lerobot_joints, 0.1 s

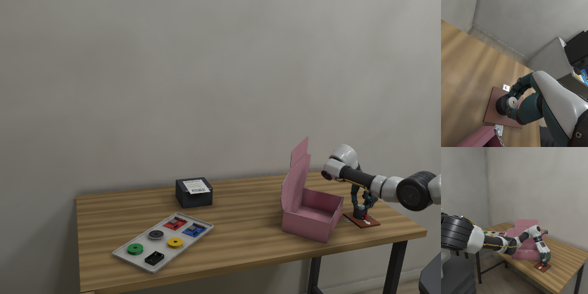R joints 55 9 36 -28 -106 116, 542 -423 856, 0 -1 -100, -61 -80 0, 22, tips 13 27 125, 24 64 125, 6 64 126, -10 43 56, -22 42 51. Torso joints 342. Base. Camera -51 903 1510, 68 -66 -32, -69 -72 4
{"j1.pos": 54.7, "j2.pos": 9.1, "j3.pos": 35.6, "j4.pos": -27.7, "j5.pos": -105.8, "j6.pos": 115.8, "grip.pos": 23, "thumb_x.pos": 13.3, "thumb_y.pos": 27.2, "thumb_z.pos": 124.7, "index_x.pos": 23.7, "index_y.pos": 63.8, "index_z.pos": 124.8, "middle_x.pos": 6.4, "middle_y.pos": 64.2, "middle_z.pos": 125.5, "ring_x.pos": -10.1, "ring_y.pos": 43.2, "ring_z.pos": 55.9, "little_x.pos": -21.9, "little_y.pos": 41.7, "little_z.pos": 50.6, "t1.pos": 342.2, "forward.pos": 0.0, "left.pos": 0.0, "turn_left.pos": 0.0}

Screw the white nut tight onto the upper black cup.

{"j1.pos": 50.8, "j2.pos": 9.1, "j3.pos": 42.9, "j4.pos": -28.9, "j5.pos": -105.4, "j6.pos": 108.3, "grip.pos": 30, "thumb_x.pos": 14.2, "thumb_y.pos": 23.9, "thumb_z.pos": 123.7, "index_x.pos": 23.8, "index_y.pos": 67.4, "index_z.pos": 124.9, "middle_x.pos": 6.4, "middle_y.pos": 67.6, "middle_z.pos": 125.6, "ring_x.pos": -10.7, "ring_y.pos": 43.0, "ring_z.pos": 55.5, "little_x.pos": -21.4, "little_y.pos": 41.6, "little_z.pos": 50.6, "t1.pos": 342.2, "forward.pos": -0.1, "left.pos": 0.0, "turn_left.pos": 0.0}
